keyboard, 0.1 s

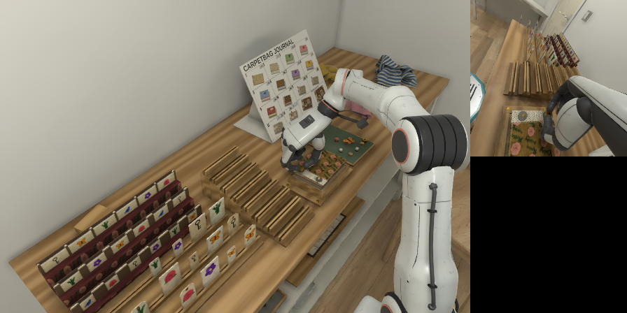R 179 769 838, 0 100 0, -95 0 -31, 0, tips 25 50 154, 26 82 156, 9 62 102, -14 57 91, -30 56 82. Base. Camera 1634, -2 65 76, 100 3 0

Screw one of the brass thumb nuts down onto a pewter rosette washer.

> d1 e6 x1 thumb 0 3 -1 index 0 -2 0 middle -1 1 -3 ring 0 0 -2 little 0 0 -2
